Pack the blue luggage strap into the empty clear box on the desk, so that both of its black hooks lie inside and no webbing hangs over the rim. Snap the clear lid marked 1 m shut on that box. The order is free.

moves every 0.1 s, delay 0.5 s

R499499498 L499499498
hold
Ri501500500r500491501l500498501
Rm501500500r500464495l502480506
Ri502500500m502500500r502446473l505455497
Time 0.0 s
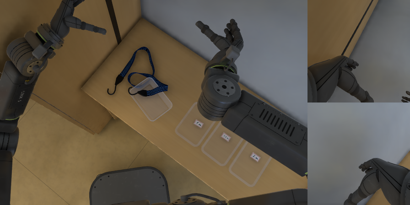C576 R536634333462515591585543529081t513490603i518589604m503590605r489590602l476588586e586614236 L469632341598513514507543410081t513510603i518411604m503411605r489410602l476412586e390685269

Rr502456456l506448473
Rl504466460
hold
Rl500500487
Rr500500498l501500498
R500500499500500501500r500500498l500500498
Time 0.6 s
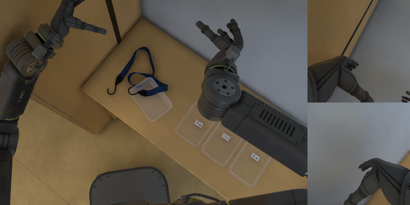C576 R536634333462515591585543529081t513490603i519589604m505590605r490543588l479555589e586614236 L469632340598513514507543410081t513510603i518411604m503411605r489410602l476412586e390685269

R502505500498501506500e502503500
R505514501495502516500r500500498e504508499
R507524501492504529500e508515498
R507535502488506542500e512523497
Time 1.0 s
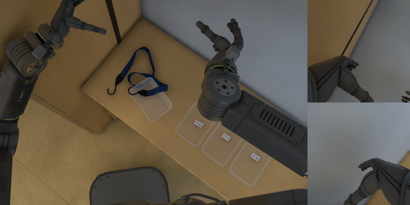C576 R536634333462515591585543529081t513489603i520589604m505590605r491533559l482532552e586614236 L469632340598513514507543410081t513510603i518411604m503411605r489410602l476412586e390685269

R505543502485508556500r500500499e513531497
R499548503481511569500e514539499
R489549504478515581500r500501499e513546503
R479547507474518592500
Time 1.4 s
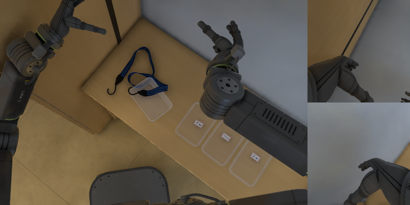C576 R537638333461513591578558525081t513489603i520589604m505590605r491533557l482532550e588617236 L469632340598513514507543410081t513510603i518411604m503411605r489410602l476412586e390685269

R470542512470522600500
R463534519464525607500
R460529526457528610500e496566530
R459528535450530611500e488563537
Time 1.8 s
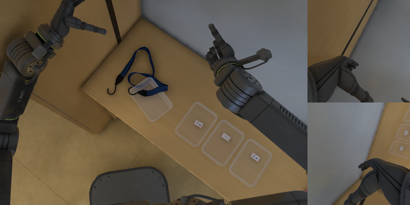C576 R538654335466504594514599500081t513489603i520589604m505590605r491533556l482532550e592630235 L469632340598513514507543410081t513510603i518411604m503411605r489410602l476412586e390685269

R457532542445531608500e480555545
R455542547440532602500e472548551
R453553546438533594500e465539555
R452568543435535584500e458530558
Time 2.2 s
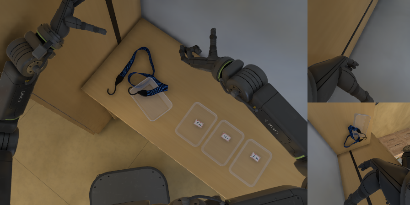C576 R527668341486516598409536480081t513489603i520589604m505590605r491534556l482532550e594650241 L469632340598513514507543410081t513510603i518411604m503411605r489410602l476412586e390685269

R451579535435538572500e453519559
R455582522439540556500e452507555
R464581509444542541500e452497551
R475574499451543528500e452490546
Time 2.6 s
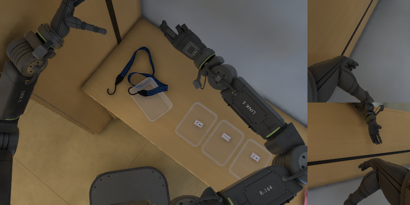C576 R512682356471558576440427532081t513489603i520589604m505590605r491534556l482532550e585667257 L469632341598513514508543410081t513510603i518411604m503411605r489410602l476412586e390686269

R487564492459543517500e454486540
R497551488467540508500e457483534
R506538487475537501500e462481528
R511525488482531497500e466482523
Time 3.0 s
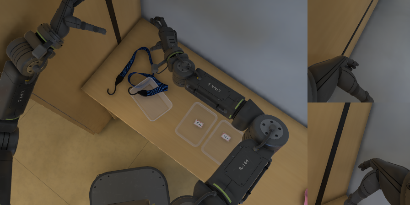C576 R495711365446572543522462590081t513489603i520589604m505590605r491534556l482532550e569672276 L469632341598513514508543410081t513510603i518411604m503411605r489410602l476412586e390686269

R513515490488525495500e473485517
R510508492492518496500e479489512
R506504495495511497500
R503501497
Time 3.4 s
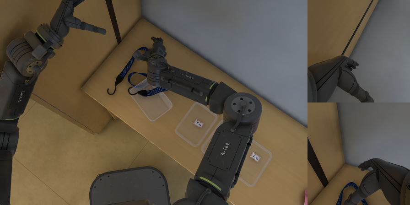C576 R493732362453581535567507574081t513489603i520589604m505590605r491534556l482532550e555666288 L468632340598512514508543410081t513510603i518411604m503411605r489410602l476412586e390686269

hold
hold
hold
hold
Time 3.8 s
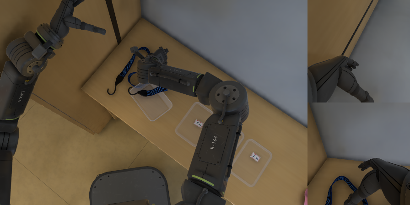C576 R498736359466587535583511554081t513489603i520589604m505590605r491534556l482532550e548662293 L468632340598512514507543410081t513510603i518411604m503411605r489410602l476412586e390686269

hold
R499498498
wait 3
R500501500t500501500i500497501m500499500
R500503500t500506501i500491501m500493500
R499506500499500499500t500511501i500486501m500488500
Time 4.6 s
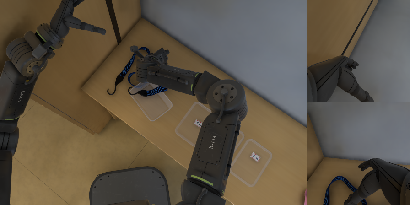C576 R498736359467588535584511553081t513489603i520589604m505590605r491534556l482532550e548662293 L468632340598513514507543410081t513510603i518411604m503411605r489410602l476412586e390686269

R499507500t500515501i500488500m500488500
R499507500499500499500t500513500i500490500m500488500
R499507500499500499500t500512500i500489500m500488500
R499506500499500499500t500512500i500489500m500488500
R499506501t500506500i500496500m500493500
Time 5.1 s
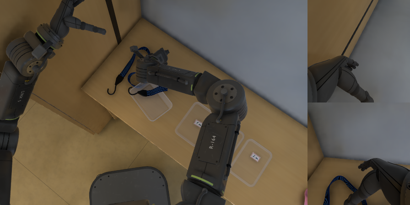C576 R498737359467588535584511553078t513493604i520583606m505586605r491534556l482532550e547662293 L468632340598513514507543410081t513510603i518411604m503411605r489410602l476412586e390686269

R499507501499501499500t500504500i500496500m500495500
R499507500t500499500i500499500m500499500
R499507500499500499500t500505499i500495499m500497499r500500499l500501499
R499507501499500499500t500501500i500499500m500498500r500499500
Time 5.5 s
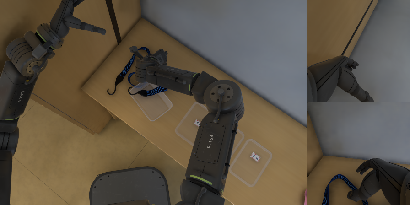C576 R497740360468589533584511553047t513509604i520568606m505570605r491534556l482532550e545664293 L468632340598513514507543410081t513510603i518411604m503411605r489410602l476412586e390686269

R499508501t500504500i500497500m500498500r500499500
R499510501499500499500t500509499i500495499m500495499r500500498l501500498
R499513501t500501500i500499500m500499500r500501500l501500501e489506502
R499516501498500499500t500505499i500497499m500497499r500501500l501500500
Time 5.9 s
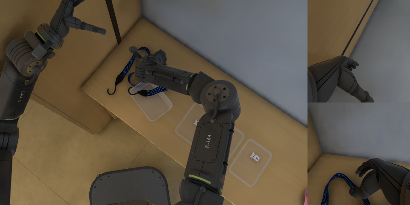C576 R497743360469589532585511552037t513514605i520563606m505564605r491534556l482532550e543666293 L468632340598513514507543410081t513510603i518411604m503411605r489410602l476412586e390686269

R498517501t500499501i500501501m500499501r500500501l500500501
R499516500t500504500i500498500m500498500
R499510499t501510498i499495499m500495499r500500498l500500498
Rt500499500i500501500m500500501r500500501l500500501
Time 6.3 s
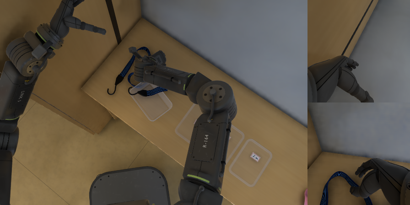C576 R497746361470590531585511552026t513520604i520558605m505560605r491534554l482533549e541668294 L468632340598513514507543410081t513510603i518411604m503411605r489410602l476412586e390686269

Rm500501501r500500501
Rt499498501i501500501m500499501r500500501
Rt500503501i500496501m500495500
Ri500495500m500494500
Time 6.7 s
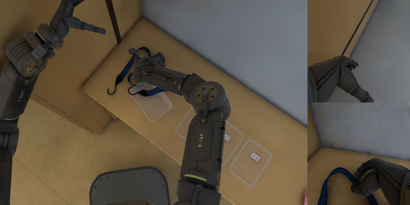C576 R497752362470591529585511552023t513522604i520558605m505558605r492534555l482533550e538671294 L468632341598512514507543410081t513510603i518411604m503411605r489410602l476412586e390686269

Rt500505500i500494500m500494500
Rt500505500i500493500m500494500
Rt500505500i500494500m500494500
Rt500505500i500493500m500494500
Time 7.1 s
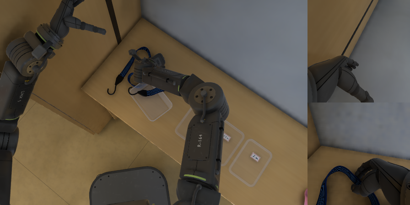C576 R497753361470591530585511552022t513523604i520557605m505557606r492534556l482533550e538671294 L468632340598512514507543410081t513510603i518411604m503411605r489410602l476412586e390686269

Rt500505500i500493500m500494500
Rt500505499i500493499m500494499
Rt500506500i500493498m500494499
Rt500507499m500493499
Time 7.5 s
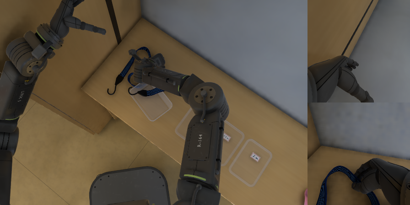C576 R496753361470591530585511552009t513528605i520550606m505549606r492534556l482533550e538671294 L468632340598512514507543410081t513510603i518411604m503411605r489410602l476412586e390686269

Rt500507498i498496499m500496498l500500499
Rt501516494i497492497m499491495r500500498l500500498
Rt502523491i496489496m498488493
R500499499t502523490m498487493r500500497l501500498
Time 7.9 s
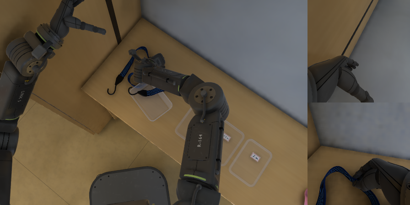C576 R497753361470591530585511552000t513531605i521543606m505544606r492534556l482533550e538671294 L468632340598512514507543410081t513510603i518411604m503411605r489410602l476412586e390686269

R500495499501499501500l501501498
R500489498502498501500t501524490r500500498
R500479498503497502500r500500498l500500498
R501468498505495503500r500500498l500500498
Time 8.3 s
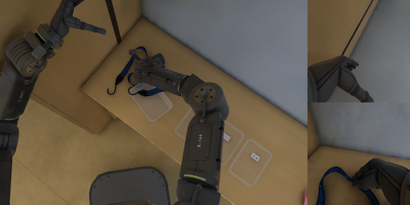C576 R497753361470591530585511552000t513531606i521541605m506544607r492534554l482533549e538671294 L468632340598512514507543410081t513510603i518411604m503411605r489410602l476412586e390686269

R501456497506493505500r500500498e526475497
R501446497508491506500r500500498l500500498e531471494
R500439496509489507500r500500498e533469491
R501436496509489507500r500501498l500501498e533472488
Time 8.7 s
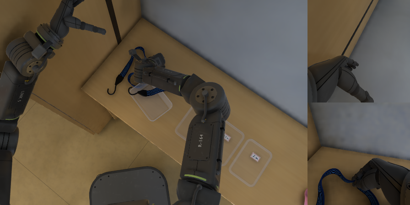C576 R497751361469590530584511553000t513532605i521538604m505543607r492534552l482534547e540669294 L468632341598512514507543410081t513510603i518411604m503411605r489410602l476412586e390686269

R501435496509489507500e534473484
R501436496509489507500e531476483
R500435497510488507500r500501499e529478482
R500436496510488507500e526479481
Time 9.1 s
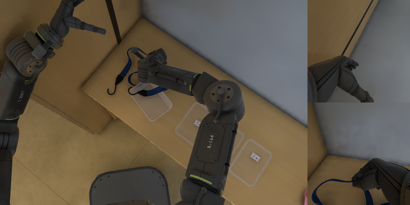C576 R497735361461586534579511561000t513532605i521538604m505543607r492534549l482534545e551660292 L468632340598512514507543410081t513510603i518411604m503411605r489410602l476412586e390686269

R501435497510489507500e525480480
R501436496509489507500r499501499e521480481
R500435497509489507500
R500436496509488507500
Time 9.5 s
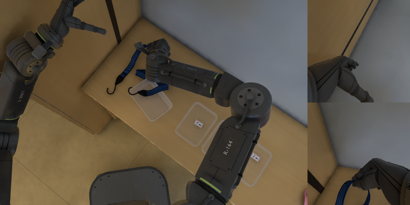C576 R497712360450578537569510572000t513532605i521538604m505543607r492535548l482535543e563650286 L469632340598512514507543410081t513510603i518411604m503411605r489410602l476412586e390685269

R500437493509489507500
R499439489508489506500
R498442483507489506500e513485482
R497445478505488505500
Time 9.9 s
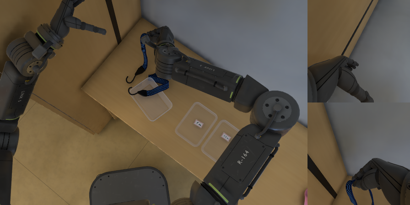C576 R497690359438569538557506582000t513532605i521538604m505543607r491536547l482535543e571643279 L469632340598513514507543410081t513510603i518411604m503411605r489410602l476412586e390686270

R497450473503489505500t502523491
R496454469502489504500
R496457467501489504500
R496458466501489503500
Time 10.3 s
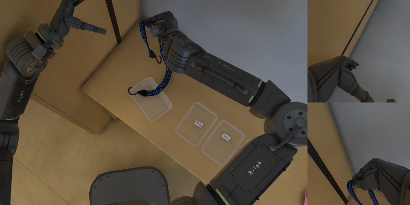C576 R497668357428560536546502589000t513532605i521538604m505543607r491536547l482535543e577639272 L469632340598513514507543410081t513510603i518411604m503411605r489410602l476412586e390686270

R496458465501489503500
R495458465501489503500
R495458465501489503500
R495458466500489503500
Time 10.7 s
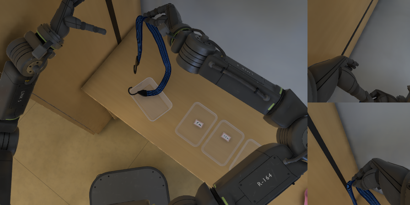C576 R496650347421554528534500594000t513532606i521538604m505543607r491536547l482535543e582636265 L469632340598513514507543410081t513510603i518411604m503411605r489410602l476412586e390686269

R495459468500490503500e503492491
R496459470500491503500e502491493
R496459475501492504500e500490495
R497459479501494504500
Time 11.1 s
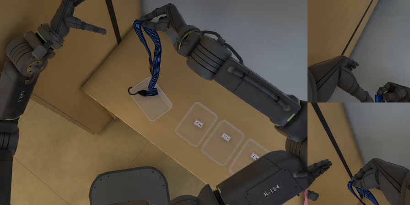C576 R494636335416551518521500598000t513532606i521538604m505543607r491536547l482535543e585634260 L469632340598513514507543410081t513510603i518411604m503411605r489410602l476412586e390686269

R497461484501495503500
R498462488500496503500
R498464493500498503500
R498466495500499503500
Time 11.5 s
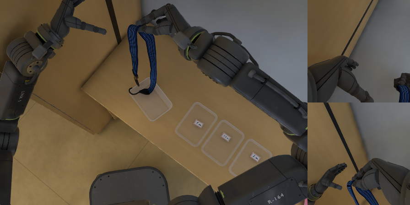C576 R493621324412548509510500600000t513532606i521538604m505543607r491536547l482535543e586631257 L469632340598513514507543410081t513510603i518411604m503411605r489410602l476412586e390685269

R498473497
R499480498
R499489498501500501500
hold
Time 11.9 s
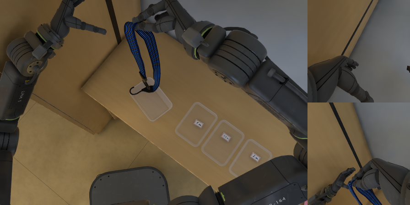C576 R493608319410544504504500600000t513532606i521538604m505543607r491536547l482535543e584628257 L469632340598513514507543410081t513510603i518411604m503411605r489410602l476412586e390686269

hold
hold
R499499499
hold
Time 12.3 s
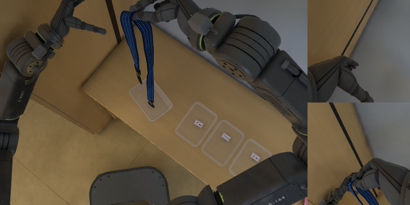C576 R493599319409542503504500600000t513532606i521538604m505543607r491536547l482535543e582625259 L469632340598513514507543410081t513510603i518411604m503411605r489410602l476412586e390686269

hold
hold
hold
hold
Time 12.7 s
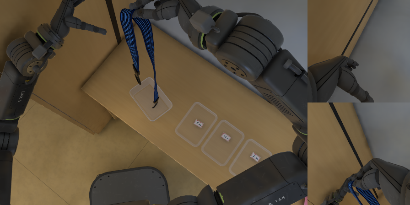C576 R493598318409541504504499600000t513532606i521538604m505543607r491536547l482535543e583625258 L469632340598513514507543410081t513510603i518411604m503411605r489410602l476412586e390686269

hold
hold
hold
hold
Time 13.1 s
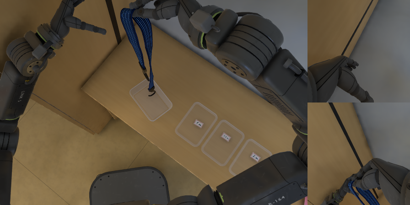C576 R493598319409541504504499600000t513532606i521538604m505543607r491536547l482535543e582625258 L469632340598513514507543410081t513510603i518411604m503411605r489410602l476412586e390686269

hold
hold
hold
hold
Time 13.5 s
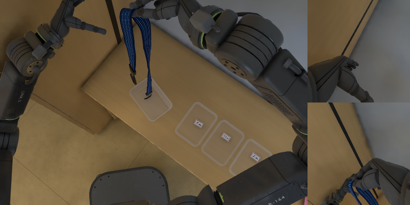C576 R493598319409541504504499600000t513532606i521538604m505543607r491536547l482535543e582625258 L469632340598513514507543410081t513510603i518411604m503411605r489410602l476412586e390686269

hold
hold
R498504498
R497509497500500499500
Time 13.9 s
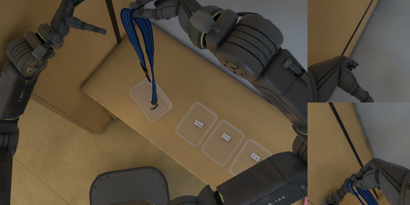C576 R493598319409541504504499600000t513532606i521538604m505543607r491536547l482535543e582625258 L469632340598513514507543410081t513510603i518411604m503411605r489410602l476412586e390686269

R496520497500500498500
R496529496500500497500
R496541496499500496500e508512493
R497548497499500496500
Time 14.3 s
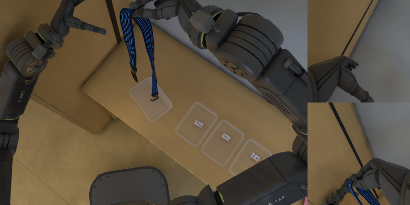C576 R493598319409541504504499600000t513532606i521538604m505543607r491536547l482535543e583625258 L469632340598513514507543410081t513510603i518411604m503411605r489410602l476412586e390686269

R499552498500500496500
R500553499500500496500
R500553499500500495500
R500553499499500495500
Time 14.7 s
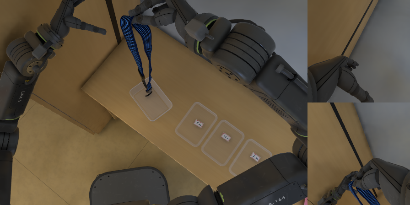C576 R492606318410543504504499600000t513532606i521538604m505543607r491536547l482535543e585628257 L469632340598513514507543410081t513510603i518411604m503411605r489410602l476412586e390686269

R500553499499500495500
R501553499500500495500
R501553500500499495500
R501553500500499495500
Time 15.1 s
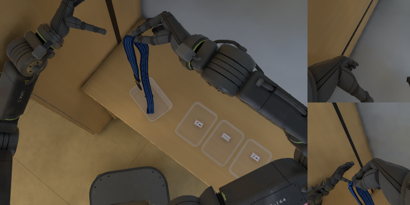C576 R492624318412547504504499600000t513532606i521538604m505543607r491536547l482535543e588635254 L469632340598513514507543410081t513510603i518411604m503411605r489410602l476412586e390685269

R501553500500500495500
R501552499500500495500
R500547499500500496500
R500541499499500496500e499504502
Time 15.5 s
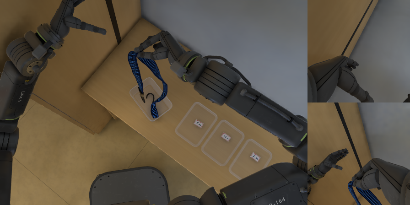C576 R492644318415552504504499600000t513532606i521538604m505543607r491536547l482535543e590641252 L469632340598513514507543410081t513510603i518411604m503411605r489410602l476412586e390685269

R500530499
R500520499
R499510498500500499500
hold
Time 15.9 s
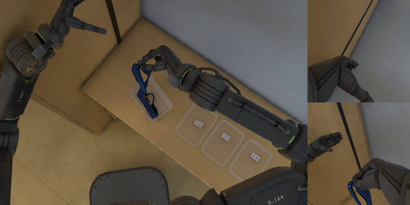C576 R493662319418557503503499600000t513532606i521538604m505543607r491536547l482535543e590645251 L469632340598513514507543410081t513510603i518411604m503411605r489410602l476412586e390685269

hold
R499499499
hold
hold
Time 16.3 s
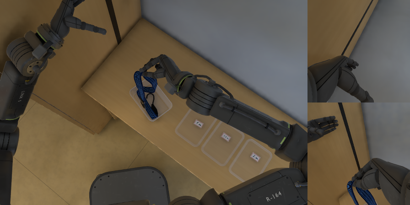C576 R493673319419559503503500600000t513532606i521538604m505543607r491536547l482535543e590646252 L469632341598513514507543410081t513510603i518411604m503411605r489410602l476412586e390686270

hold
hold
hold
hold
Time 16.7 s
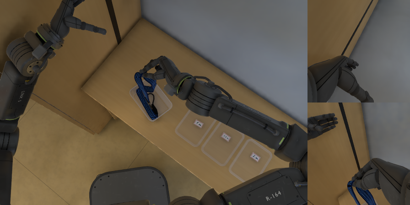C576 R493674319420559503503500600000t513532606i521538604m505543607r491536547l482535543e590646252 L469632340598513514507543410081t513510603i518411604m503411605r489410602l476412586e390686270

hold
hold
hold
hold
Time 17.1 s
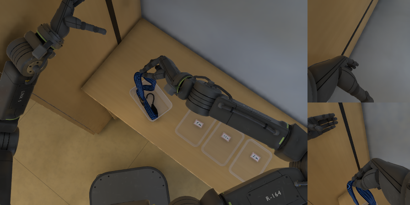C576 R493674319420559503503500600000t513532606i521538604m505543607r491536547l482535543e590646252 L469632340598513514507543410081t513510603i518411604m503411605r489410602l476412586e390686270

hold
hold
hold
hold
